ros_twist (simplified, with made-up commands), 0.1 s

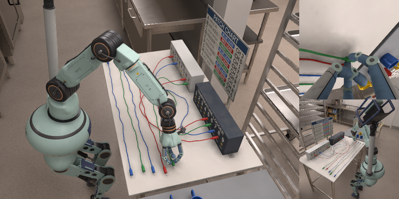R 395 -417 28, 2 -43 -90, 3 -90 43, 17, tips 0 28 101, 10 1 144, -11 2 143. Base. Camera 131 -1050 1037, 18 71 -68, 97 -24 0

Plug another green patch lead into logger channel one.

twist: {linear: {x: 0.034, y: 0.101, z: 0.115}, angular: {x: 0.01, y: 0.00, z: 0.58}}
gripper: {position: 0.002}
thumb: {thumb_x: 0.000, thumb_y: 0.000, thumb_z: 0.000}
index: {index_x: 0.000, index_y: 0.000, index_z: 0.000}
middle: {middle_x: 0.000, middle_y: 0.000, middle_z: 0.000}
cmd_vel: {linear: {x: 0.000, y: 0.000}, angular: {z: 0.00}}
